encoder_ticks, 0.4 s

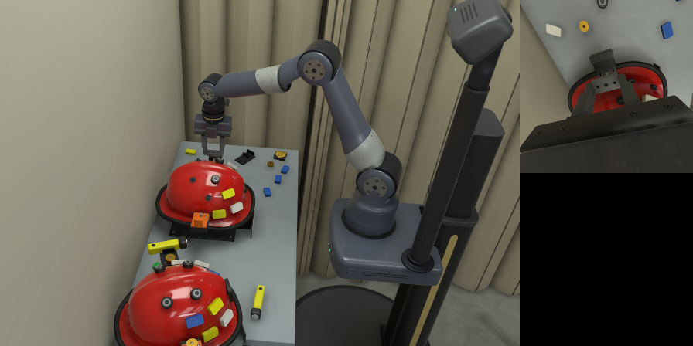R joints 18 40 71 0 69 -108, 552 -158 177, 0 0 -100, -100 1 0, 41. Torso joints 495. Base. Camera 362 1166 1125, 2 -79 -61, -100 -7 5
2252,2505,2851,2051,2834,823,41,495,0,0,2048

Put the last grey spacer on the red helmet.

2253,2507,2855,2051,2829,820,32,495,0,0,2048
